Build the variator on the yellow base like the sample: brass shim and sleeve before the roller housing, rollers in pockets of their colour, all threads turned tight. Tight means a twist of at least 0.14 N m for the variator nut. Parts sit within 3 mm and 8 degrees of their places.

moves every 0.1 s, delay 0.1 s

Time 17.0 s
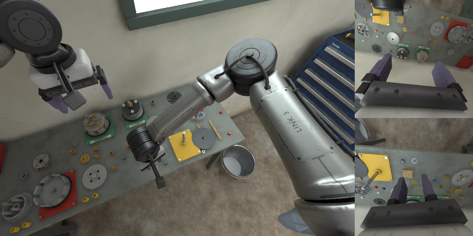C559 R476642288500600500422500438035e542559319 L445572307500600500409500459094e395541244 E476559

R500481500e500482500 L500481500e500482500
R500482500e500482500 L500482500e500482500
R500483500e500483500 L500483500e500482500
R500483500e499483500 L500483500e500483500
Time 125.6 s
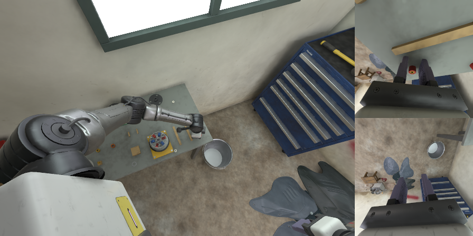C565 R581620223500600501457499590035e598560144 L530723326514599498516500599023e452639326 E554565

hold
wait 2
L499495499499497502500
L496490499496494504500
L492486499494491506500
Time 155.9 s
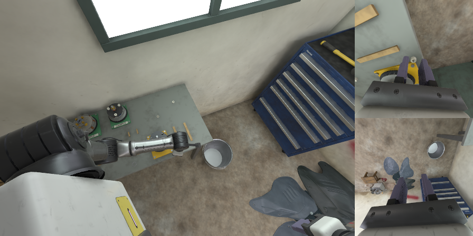C565 R581620223500600501457499590035e598561144 L500716300493600501484500401026e423657286 E554565

L502517500e506504482
L501518498e506504484
L500513499e504503489
L500507500
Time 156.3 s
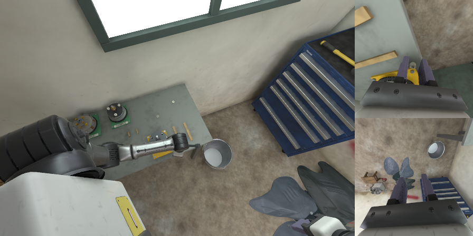C565 R581620223500600501457500590035e598561144 L500721300493600501484500401026e425659281 E554565

hold
hold
L500499501500500500487
hold
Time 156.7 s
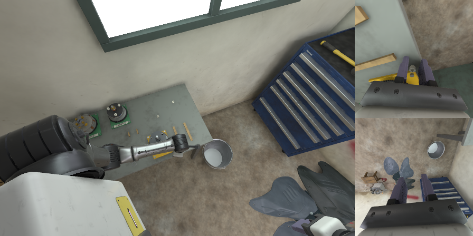C565 R581620223500600501457499590035e598561144 L500723300493600501484500401026e426659279 E554565

L500500500
hold
hold
hold
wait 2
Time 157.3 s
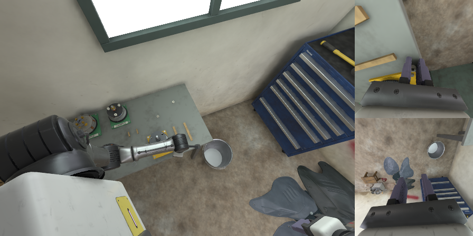C565 R581620223500600501457499590035e598561144 L500723300493600501484500401014e426659279 E554565

L500488500e500501488
L499474501e498501486
L494463505500505500500
L488456513501510500500
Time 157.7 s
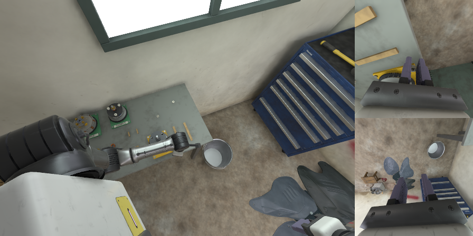C565 R581620223500600501457500590035e598561144 L500716300494600501483500401014e426659276 E554565

L480457520500514500500
L475464524500517500500e473488530
L473474526500518500500e469483538
L473483527500518501500e470480539
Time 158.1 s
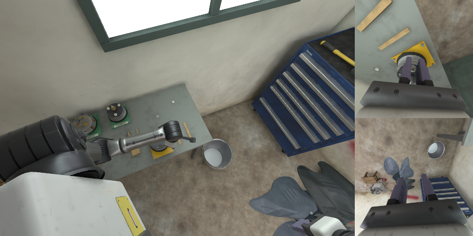C565 R581620223500600501457499590035e598561144 L491698309495600503462501408014e416656284 E554565

L476496524500517501500e475482529
L482507518499514500500e480486518
L489513510499509500500e489492509
L495513505500504500500e496497503
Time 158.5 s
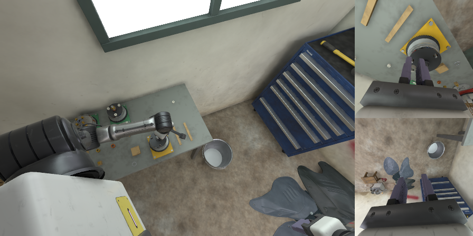C565 R581620223500600501457499590035e598561144 L482698319495600504441500419014e405648297 E554565

L498509501500502500500
hold
hold
hold
hold
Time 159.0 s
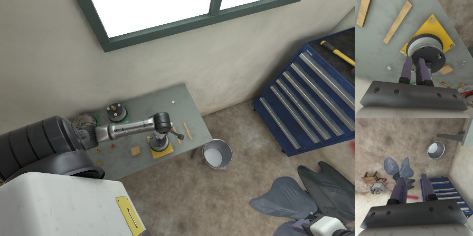C565 R581620223500600501457499590035e598561144 L481701319495600504439500421014e404647298 E554565

L501502501
L501504501501500501500
L501505500
L500505500
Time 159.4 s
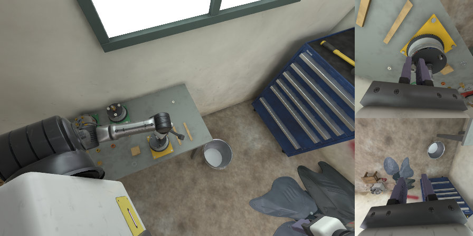C565 R581620223500600501457499590035e598561144 L481702320494600505439500421014e404648298 E554565

L500505500
L500505500
L500505500
L500504500
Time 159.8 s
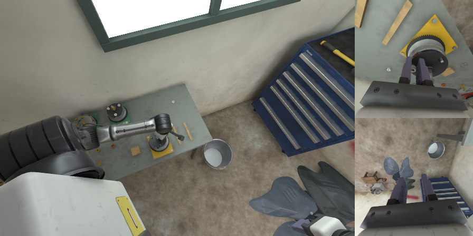C565 R581620223500600501457499590035e598561144 L481704320494600505439500421014e405648298 E554565

L500503500
hold
hold
L500501500500500500507
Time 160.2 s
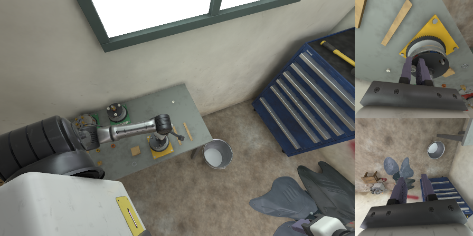C565 R581620223500600501457499590035e598561144 L481705320494600505439500421014e405648297 E554565

hold
hold
hold
hold
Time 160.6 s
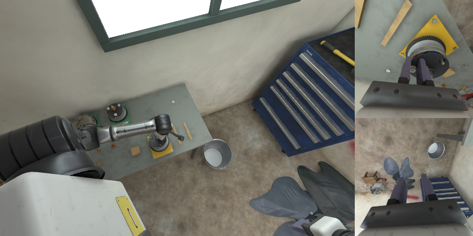C565 R581620223500600501457499590035e598561144 L481705320494600505439500421021e405648297 E554565

hold
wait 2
L500490500
L499481502500501499505
L496479511499505499500
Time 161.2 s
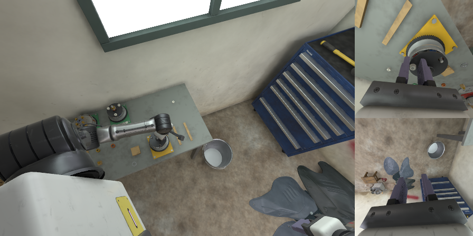C565 R581620223500600501457499590035e598561144 L481702320495600505439500421021e405648297 E554565

L493482520499510500500
L490490532499513500500
L487499540498515499500e490479529
L486508543498516498500e491479529
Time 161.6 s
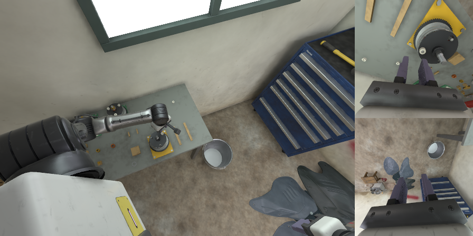C565 R581620223500600501457499590035e598561144 L477697330496600504427500431026e402643305 E554565

L486514543499517498500
L486521541499516499500
L487525538498515499500
L489528531499513499500
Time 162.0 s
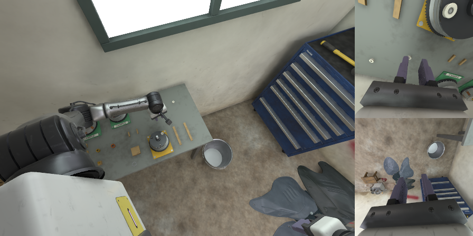C565 R581620223500600501457499590035e598560144 L471704349499600502413500451026e400635316 E554565

L492529523499510499500
L495524512499506500500
L499515505500503500500
L499508501
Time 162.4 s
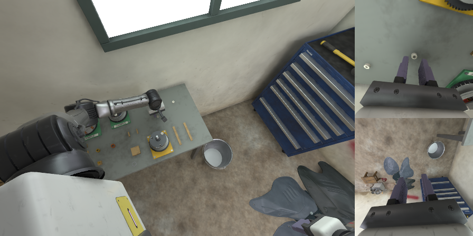C565 R581620223500600501457499590035e598560144 L468715358500600500407500463026e404636319 E554565

hold
hold
hold
hold
L500509499500501500500
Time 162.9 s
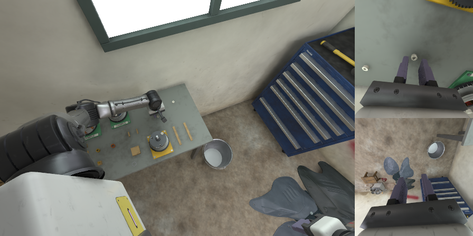C565 R581620223500600501457499590035e598560144 L468716358500600500407500464026e405637318 E554565

L500517499
L501517498
L500513500
L500507500
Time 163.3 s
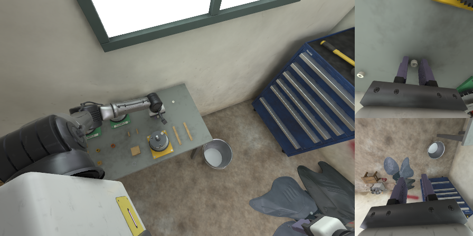C565 R581620223500600501457499590035e598560144 L468722357500600500407500464026e407639317 E554565

L500502500
hold
L500500500500500500486
L500500500
hold
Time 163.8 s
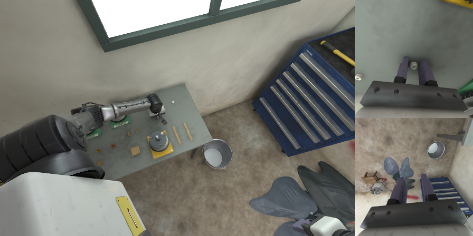C565 R581620223500600501457499590035e598560144 L468724357500600500407500464026e408639317 E554565

hold
hold
hold
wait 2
L500490498500501500500
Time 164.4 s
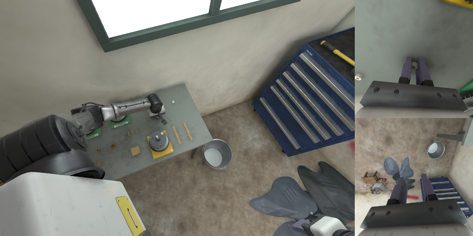C565 R581620223500600501457499590035e598560144 L468724357500600500407500464015e408639317 E554565

L499479494500503500500
L498470485500506500500
L497466475500509500500
L496467467500511500500
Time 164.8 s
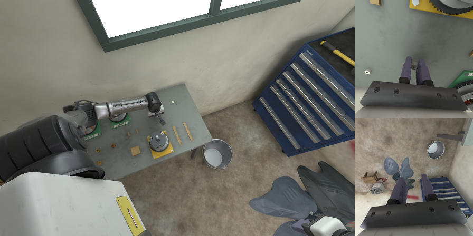C565 R581620223500600501457499590035e598560144 L468713353500600500404500471015e403636318 E554565

L495470462500512500500
L495474459499512500500e478482501
L495478457499513500500
L495483456500514500500
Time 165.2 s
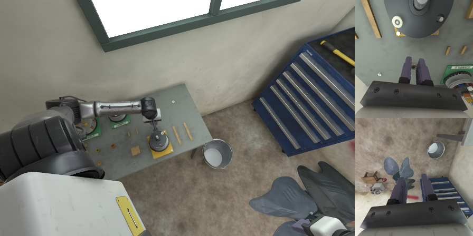C565 R581620223500600501457499590035e598561144 L466701336500600500401500488015e392628318 E554565

L495489455500514500500
L496498461499513500500
L497507471499510500500
L498511482500507500500
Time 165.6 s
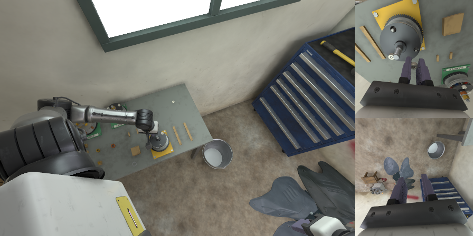C565 R581620223500600501457499590035e598561144 L464697318500600500400500509015e386625316 E554565

L499512492
L500507498500501500500
L500502500
hold
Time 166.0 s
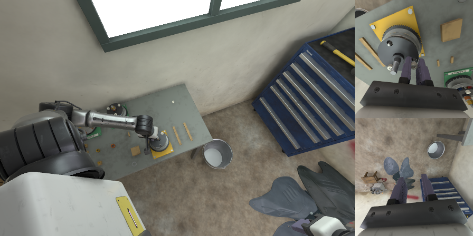C565 R581620223500600501457499590035e598561144 L463701315500600500401500513015e386627313 E554565

hold
L500500500
hold
hold
L501500500
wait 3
L499502501
L498504501499500501500
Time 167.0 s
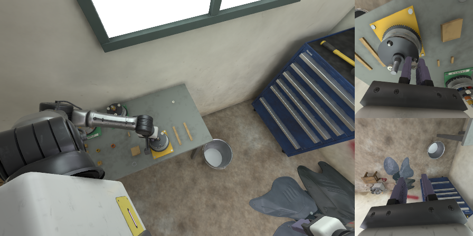C565 R581620223500600501457499590035e598561144 L463701315500600500401500513015e386627313 E554565

L498505500
L500504500
L500505500
L500506500
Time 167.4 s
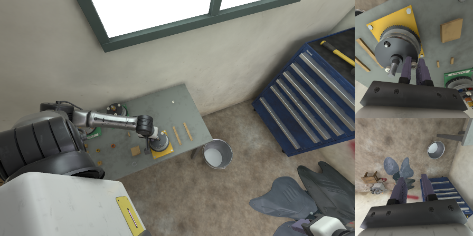C565 R581620223500600501457499590035e598561144 L463703315499600499401499513015e387628313 E554565

L500505500
L500503500
L500502500
L500502500
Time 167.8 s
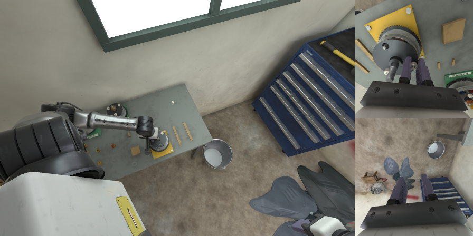C565 R581620223500600501457499590035e598561144 L463705315500600500401500513015e387629312 E554565

hold
hold
L500500500500500500506
hold
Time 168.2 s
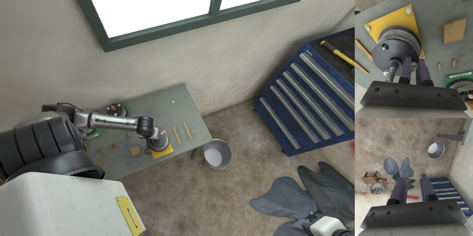C565 R581620223500600501457499590035e598561144 L463706315500600500401500513015e387629312 E554565

hold
hold
hold
hold
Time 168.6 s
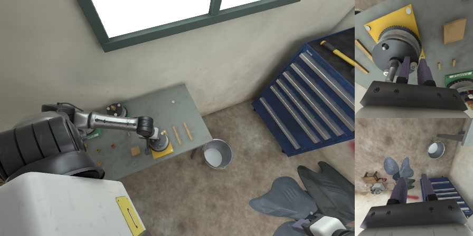C565 R581620223500600501457499590035e598561144 L463706315500600500401500513021e387629312 E554565

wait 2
L500489500
L501476501500500500505
L502466505500501500500
L504464510500502500500
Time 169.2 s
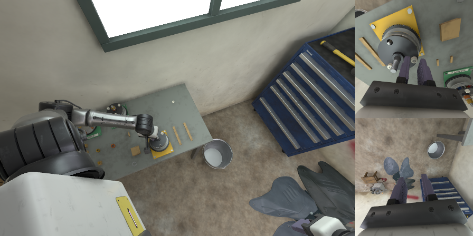C565 R581620223500600501457499590035e598561144 L463699316500600500401500513021e386627314 E554565

L510472523500503500500
L515483536500504500500
L519495544500505500500
L520504547500506500500
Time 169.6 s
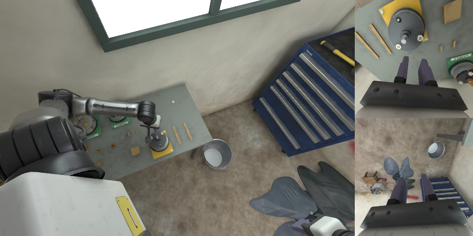C565 R581620223500600501457499590035e598561144 L468688327500600500402500519026e388622322 E554565

L520511547500505500500
L520514546500505500500
L520517545500505500500
L520519544500505500500
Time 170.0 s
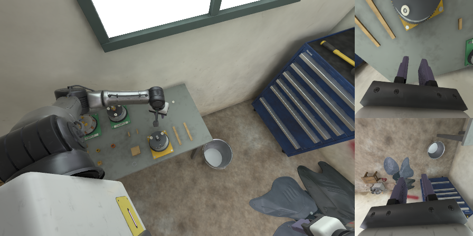C565 R581620223500600501457499590035e598561144 L477693348499600499404500527026e399625328 E554565

L519521544501505500500
L518522544501505499500
L518524543501505499500
L518525541501504500500
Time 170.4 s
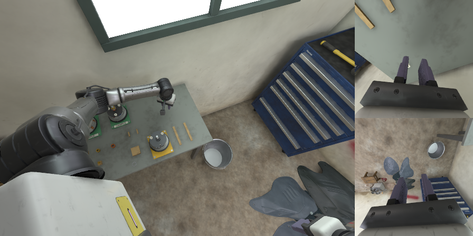C565 R581620223500600501457500590035e598561144 L485703367500600499406500534026e415630331 E554565

L517526537500504500500
L514525533500504500500
L509520522501503500500
L505514512501502500500
